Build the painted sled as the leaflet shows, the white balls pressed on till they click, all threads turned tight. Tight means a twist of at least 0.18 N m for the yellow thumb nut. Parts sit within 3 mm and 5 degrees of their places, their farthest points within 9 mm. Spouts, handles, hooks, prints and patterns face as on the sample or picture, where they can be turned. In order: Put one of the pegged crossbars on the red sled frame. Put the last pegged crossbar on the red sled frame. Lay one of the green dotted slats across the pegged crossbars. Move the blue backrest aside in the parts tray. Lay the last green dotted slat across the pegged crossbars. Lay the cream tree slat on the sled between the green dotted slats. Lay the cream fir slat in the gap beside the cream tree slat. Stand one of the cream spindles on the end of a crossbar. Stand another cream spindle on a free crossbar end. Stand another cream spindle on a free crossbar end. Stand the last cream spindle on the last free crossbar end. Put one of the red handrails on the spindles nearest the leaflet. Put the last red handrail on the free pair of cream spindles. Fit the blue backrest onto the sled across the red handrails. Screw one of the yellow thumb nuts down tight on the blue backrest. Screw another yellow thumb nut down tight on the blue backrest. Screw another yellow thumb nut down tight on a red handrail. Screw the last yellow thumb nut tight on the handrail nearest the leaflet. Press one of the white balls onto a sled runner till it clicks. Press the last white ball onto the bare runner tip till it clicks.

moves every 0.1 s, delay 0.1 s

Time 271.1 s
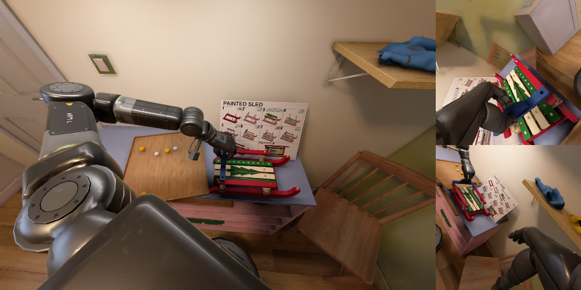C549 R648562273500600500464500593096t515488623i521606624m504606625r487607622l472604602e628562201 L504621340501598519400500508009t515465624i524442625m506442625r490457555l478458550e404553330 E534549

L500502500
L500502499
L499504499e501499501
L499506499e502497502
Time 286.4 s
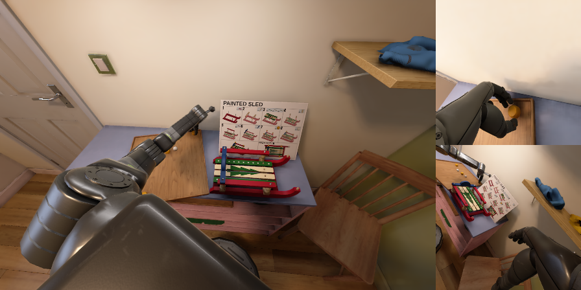C549 R648562273500600500464500593096t515488623i521606624m504606625r487607622l472604602e628561200 L459656414500600500567500426030t515476624i524430625m506431625r490460566l479461559e435603326 E534549

hold
L499500500
L499499500
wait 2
Lt500495500i500505500m500505500
L499500499
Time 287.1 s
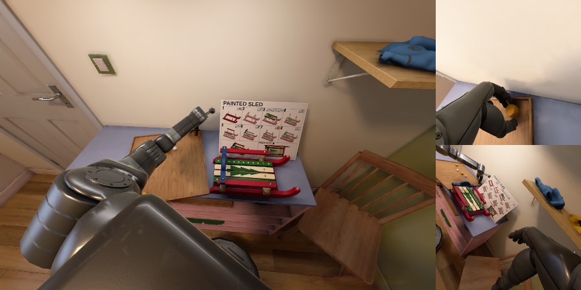C549 R648562273500600500464500593096t515488623i521606624m504606625r487607622l472604602e628561200 L459658413500600500567500426030t515476624i524430625m506431625r490460566l479461559e435603326 E534549

Lt500495500m500505500
L499499499t500501500i500499500m500505500
Lt500501500m500505500
L500499500t501497499i500502499m500501499
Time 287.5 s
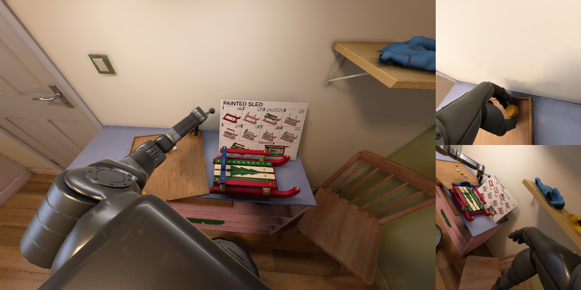C549 R648562273500600500464500593096t515488623i521606624m504606625r487607622l472604602e628561200 L459658413500600500567500426024t515473625i524433626m506436625r490460566l479461559e435603326 E534549

Lt501490498i500505499m500501499r500500499l500500499
Lr500500497l501500497
Lt500493499i499503500
L499492499t500493498i499504499m500503498r500500497
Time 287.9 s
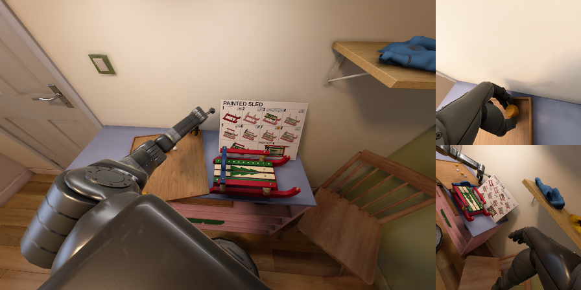C549 R648562273500600500464500593096t515488623i521606624m504606625r487607622l472604602e628561200 L459658414500600500567500426022t515472624i524434625m506436625r490460565l479461558e436603326 E534549

L499481499t500492498i499505499m500504498r500500497l500500497
L500467498500501500500t501491498i499506499e489490504
L503455496500503500500r500500497
L508449490500506500500r500500497l501499498
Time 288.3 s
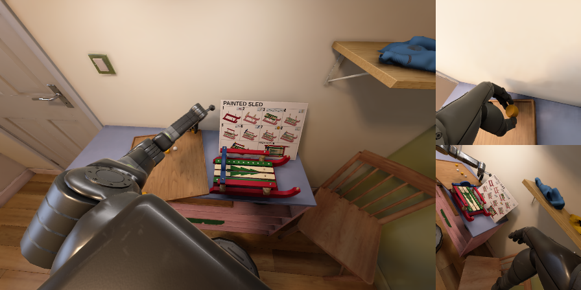C549 R648562273500600500464500593096t515488623i521606624m504606625r487607622l472604602e628561200 L459651413500600500566500425022t515472624i524434625m506436625r490460561l479461555e433602327 E534549

L514449483500509500500t501490498m500504499
L520453477500511500500t501488497i499507498m500505499r500499498l500499498
L526459471499513500500
L531466466499514500500r499499498l500499499
